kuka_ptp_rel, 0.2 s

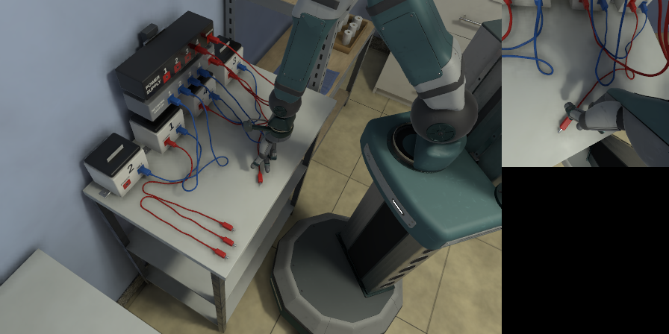R joints 38 36 137 7 68, 327 -164 29, 17 58 -80, -22 -77 -60, 0, tips 59 54 110, 20 45 119, 6 40 64. Torso joints 714. Base. Camera 575 335 841, -20 -53 -82, -96 29 5

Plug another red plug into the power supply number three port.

PTP_REL {A1 -1.69, A2 1.77, A3 0.09, A4 -1.86, A5 1.69}
